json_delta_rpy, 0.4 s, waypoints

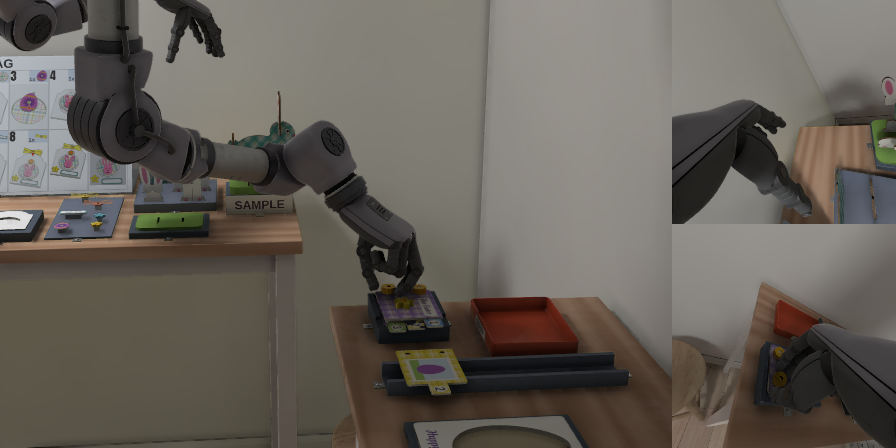R 384 -328 51, 0 2 -100, 51 -86 -1, 25, tips 15 27 124, 22 67 125, 5 67 125, -11 40 66, -27 38 59. L 592 424 282, 0 0 -100, -100 0 0, 96, tips 15 12 123, 26 -105 124, 5 -106 125, -16 -106 122, -40 -102 103. Base. Camera -656 -1325 609, 65 69 -31, 73 -68 0

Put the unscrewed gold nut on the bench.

{"right": {"position": {"x": 1.9, "y": 0.1, "z": 0.5}, "rotation": {"roll": -0.7, "pitch": 0.4, "yaw": -43.7}, "grip": 0.14, "thumb": {"thumb_x": 0.1, "thumb_y": 5.1, "thumb_z": 0.0}, "index": {"index_x": -0.3, "index_y": -8.0, "index_z": 0.1}, "middle": {"middle_x": 0.0, "middle_y": -8.0, "middle_z": 0.1}, "ring": {"ring_x": 0.0, "ring_y": -0.1, "ring_z": 0.6}, "little": {"little_x": -0.3, "little_y": -0.1, "little_z": 0.1}}, "left": {"position": {"x": 0.3, "y": 0.0, "z": 0.2}}, "base": {"forward": 0.0, "left": -0.1, "turn_left": 0.0}}
